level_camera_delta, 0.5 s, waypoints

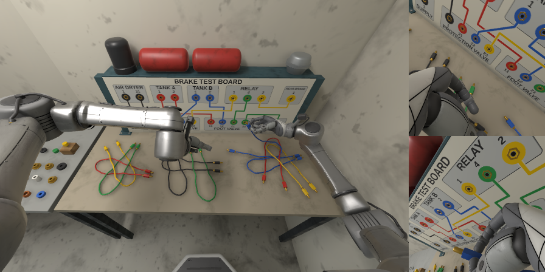R 195 481 494, -97 19 -16, -13 19 97, 1, tips 18 39 122, 19 62 122, 7 49 68, -11 47 61. L 4 491 400, 76 60 25, 58 -47 -66, 16, tips 16 -27 123, 18 -71 124, 7 -47 80, -11 -44 72. Base. Head -1 47. Camera 700, 0 73 68, 100 0 0

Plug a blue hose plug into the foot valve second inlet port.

R503438484486486541499t503529484i506474482m500500500r500500500 L603507526508531486494t501495500i499500500m500501500r500500499
